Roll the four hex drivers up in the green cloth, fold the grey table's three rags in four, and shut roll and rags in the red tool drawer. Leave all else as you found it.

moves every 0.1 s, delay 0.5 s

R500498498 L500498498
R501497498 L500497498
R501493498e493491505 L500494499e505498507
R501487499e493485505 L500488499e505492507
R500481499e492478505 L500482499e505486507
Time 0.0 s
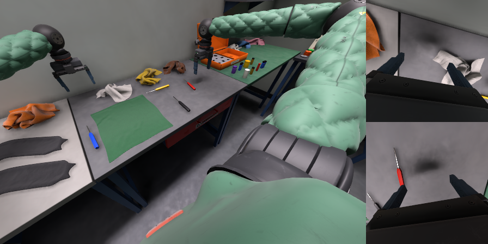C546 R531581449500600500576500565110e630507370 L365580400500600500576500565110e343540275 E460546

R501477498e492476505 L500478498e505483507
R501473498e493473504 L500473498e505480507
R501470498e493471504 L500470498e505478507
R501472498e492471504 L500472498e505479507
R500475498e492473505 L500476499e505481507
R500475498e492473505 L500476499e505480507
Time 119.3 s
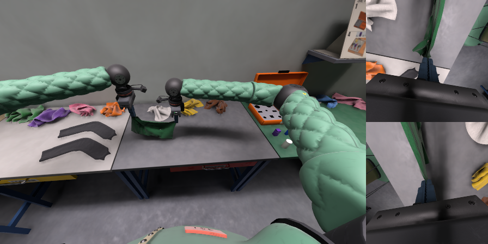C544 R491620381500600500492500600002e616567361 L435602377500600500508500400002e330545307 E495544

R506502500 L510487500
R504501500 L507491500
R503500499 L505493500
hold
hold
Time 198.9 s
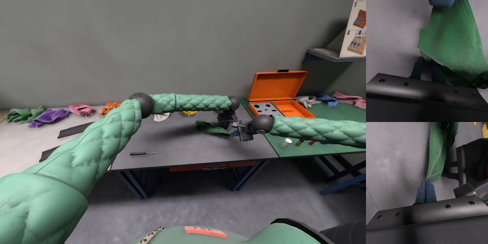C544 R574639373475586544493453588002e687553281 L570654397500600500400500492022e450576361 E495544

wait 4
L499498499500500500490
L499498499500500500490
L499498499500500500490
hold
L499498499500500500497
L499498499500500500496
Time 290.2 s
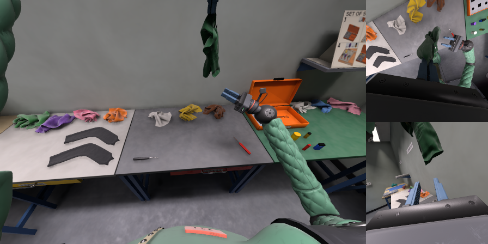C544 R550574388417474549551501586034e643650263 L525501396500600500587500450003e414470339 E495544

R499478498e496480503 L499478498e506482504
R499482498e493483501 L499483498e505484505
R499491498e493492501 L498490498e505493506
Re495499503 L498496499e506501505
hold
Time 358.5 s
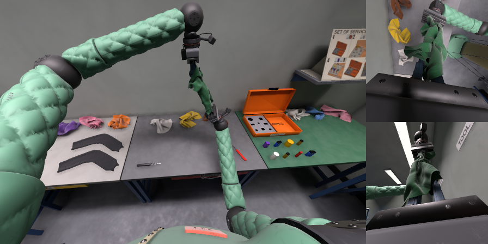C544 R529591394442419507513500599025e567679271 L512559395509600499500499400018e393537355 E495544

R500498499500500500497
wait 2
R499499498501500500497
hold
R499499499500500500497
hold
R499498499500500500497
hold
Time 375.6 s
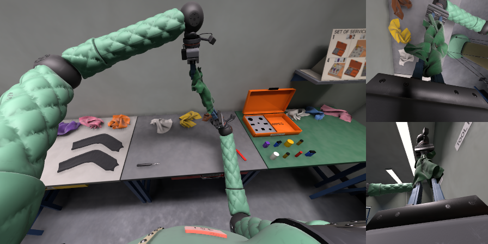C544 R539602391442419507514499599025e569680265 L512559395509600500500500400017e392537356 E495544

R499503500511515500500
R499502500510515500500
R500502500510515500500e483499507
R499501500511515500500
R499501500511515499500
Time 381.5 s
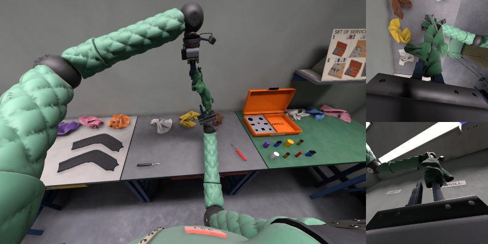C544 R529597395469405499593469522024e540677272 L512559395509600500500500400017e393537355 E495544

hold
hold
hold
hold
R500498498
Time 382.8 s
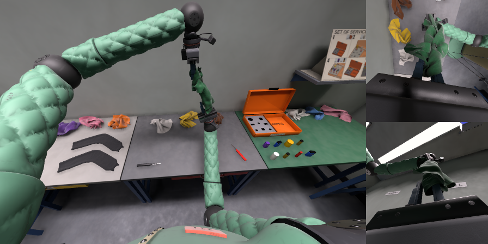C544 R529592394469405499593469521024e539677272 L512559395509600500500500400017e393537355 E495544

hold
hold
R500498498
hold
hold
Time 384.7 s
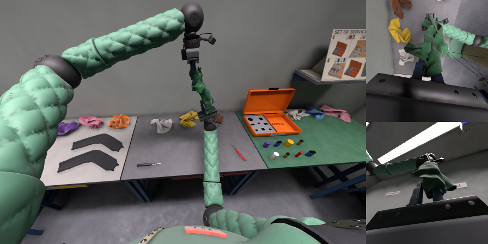C544 R529590394469405499593469522018e539677273 L512559395509600500500500400017e393537355 E495544

hold
hold
hold
hold
hold
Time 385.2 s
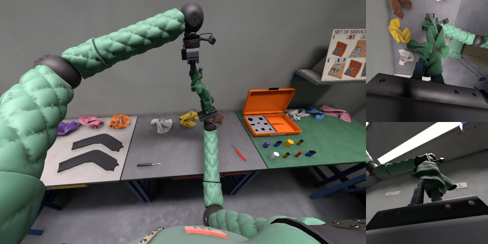C544 R529590394469405499593469522017e539677273 L512559395509600500500500400017e393537355 E495544

hold
hold
hold
hold
hold
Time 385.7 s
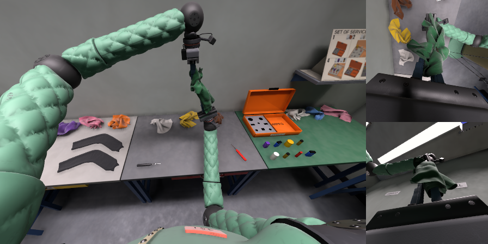C544 R529590394469405499593469522017e539677273 L512559395509600500500500400017e393537355 E495544

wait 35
L500497499
L500495498
L499494498
L499493498
L498493498
L499493498
L499493498
L499492498
L498492498
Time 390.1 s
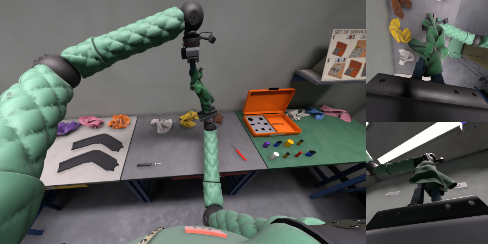C544 R529590394469405499593469522017e539677273 L512558394509600500500500400017e393536355 E495544

L498492498e499494499
L498491498e498489498
L498491498e499487498
L499492498e499488498
L499493498e500492499
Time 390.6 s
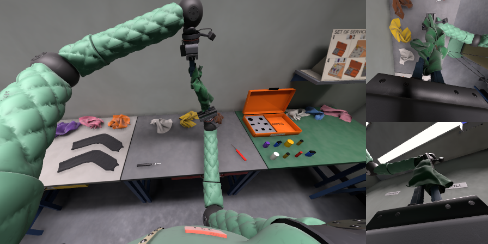C544 R529590394469405499593469522017e539677273 L511555394509600500500500400017e392535355 E495544

L499493499
L500494498
hold
L500496498
hold
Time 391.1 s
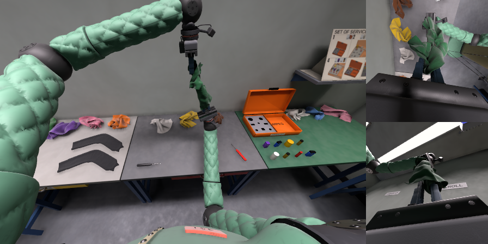C544 R529590394469405499593469522017e539677273 L510552394509600500500500400017e391528353 E495544

hold
hold
hold
hold
hold
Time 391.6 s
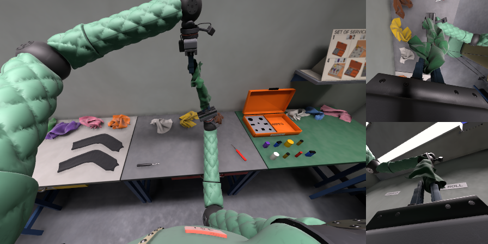C544 R529590394469405499593469522017e539677273 L510552394509600500500500400017e390527353 E495544

hold
hold
hold
hold
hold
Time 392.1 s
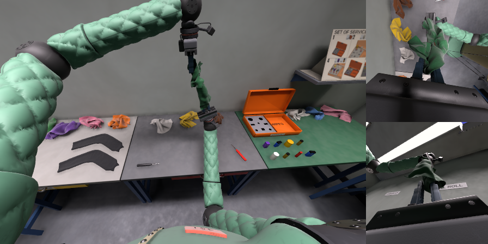C544 R529590394469405499593469522017e539677273 L510551394509600500500500400017e390527353 E495544

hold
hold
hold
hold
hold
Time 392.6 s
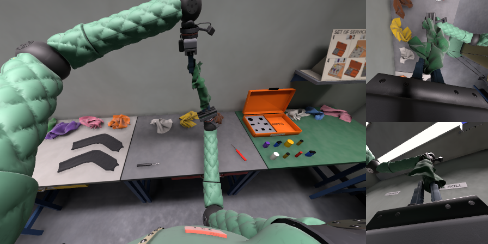C544 R529590394469405499593469522017e539677273 L510551394509600500500500400017e390527353 E495544

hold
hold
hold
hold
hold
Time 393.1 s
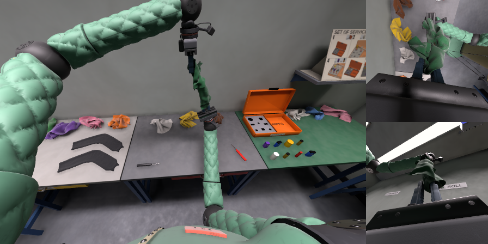C544 R529590394469405499593469522017e539677273 L510551394509600500500500400017e390527353 E495544

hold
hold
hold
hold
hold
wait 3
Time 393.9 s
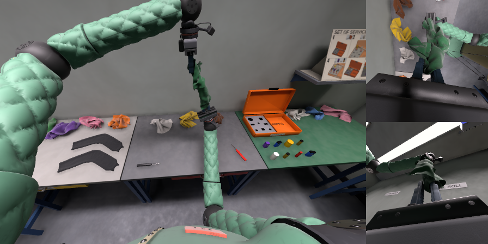C544 R529590394469405499593469522017e539677273 L510551394509600500500500400017e390527353 E495544

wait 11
L500497499
L500495499
L500494498
L499494498
L499493498
L499492498
L499492498
L499493498
L499493498
L499493499
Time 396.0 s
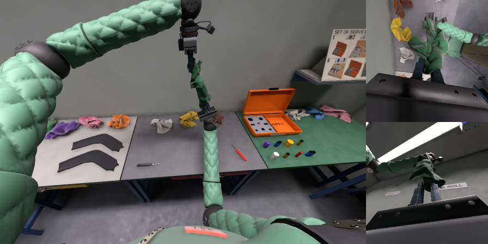C544 R529590394469405499593469522017e539677273 L509550394509600500500500400017e390527353 E495544

L499493499
hold
L500496498
hold
hold
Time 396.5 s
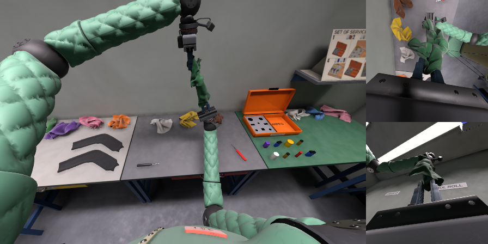C544 R529590394469405499593469522017e539677273 L508547394509600500500500400017e390526353 E495544

L500497499
hold
hold
hold
hold
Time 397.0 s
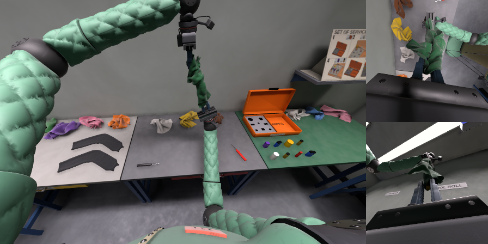C544 R529590394469405499593469522017e539677273 L508547394509600500500500400017e390525353 E495544

hold
hold
hold
hold
hold
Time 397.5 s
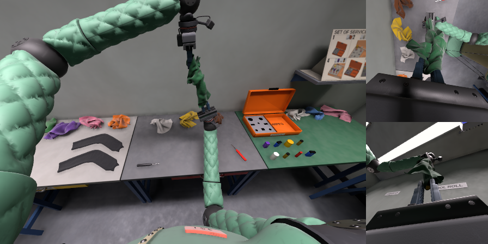C544 R529590394469405499593469522017e539677273 L508547394509600500500500400017e390525353 E495544

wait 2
L500497498
L500496498
L499494498
L499493498
L499493498
L499494498
L499494499
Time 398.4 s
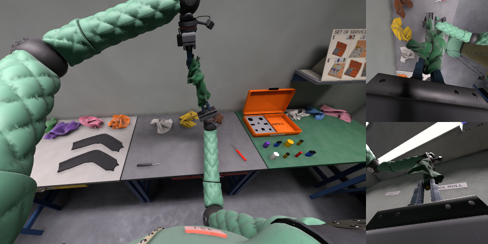C544 R529590394469405499593469522017e539677273 L508546394509600500500500400017e390525353 E495544

L499493499
L499493498
L499492498
L500493498
R501500499500500500497 L500494498
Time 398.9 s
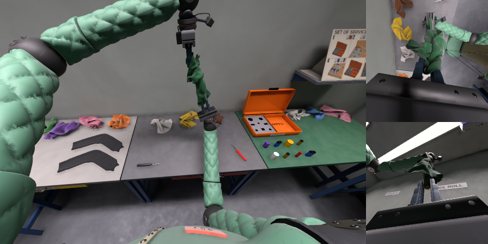C544 R529590394469405499593469522017e539677273 L507545394509600500500500400017e389524352 E495544

hold
hold
hold
hold
hold
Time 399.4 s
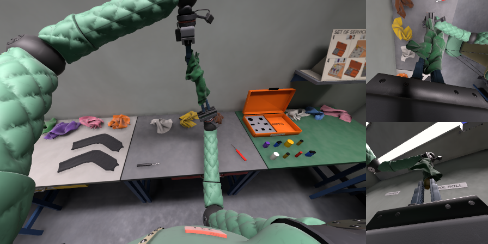C544 R529590394469405499593469522016e539677273 L507542393509600500500500400017e389523352 E495544

hold
hold
hold
hold
hold
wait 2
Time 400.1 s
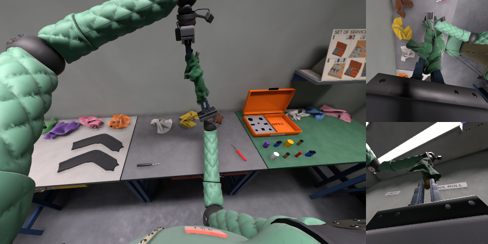C544 R529590394469405499593469522016e539677273 L507542393509600500500500400017e389523352 E495544

hold
R501498498501500500492
R501498498501500500492
R500498499500500500492
hold
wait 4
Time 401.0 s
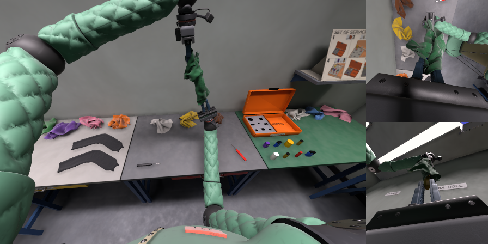C544 R529590394469405499593469522015e539677273 L507542393509600500500500400017e389523352 E495544

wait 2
L500497498
L499494498
L498490498e500492498
L497487498e498485496
L496483498e497479494
L495482497e498483495
L495480497e499491497
L495481497e501495499
L496481498e501495499
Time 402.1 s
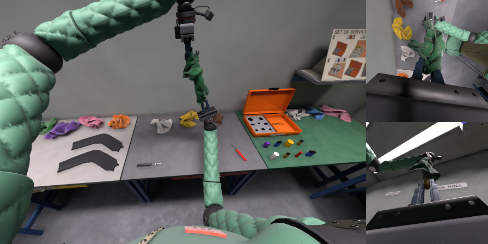C544 R529590394469405499593469522015e539677273 L506539393509600500500500400017e388519351 E495544

R501499499 L496481498e501495499
L495481497e500494498
L495481497e499486495
L495481497e499478492
L495481497e499482493
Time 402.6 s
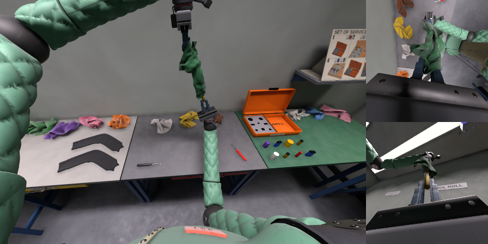C544 R529590394469405499593469522015e539677273 L503530393509600500500500400017e387512348 E495544

L495481497e500490496
L495481497e502495499
L495481498e503496500
L496481498e502497500
L496481497e502495499
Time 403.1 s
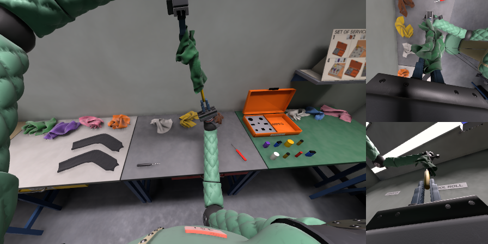C544 R529590394469405499593469522015e539677273 L500521392509600500500500400017e385502344 E495544

L496482496e501488495
L496483497e501484493
L497484497e501485493
L498488498e502492497
L499493499e502499501
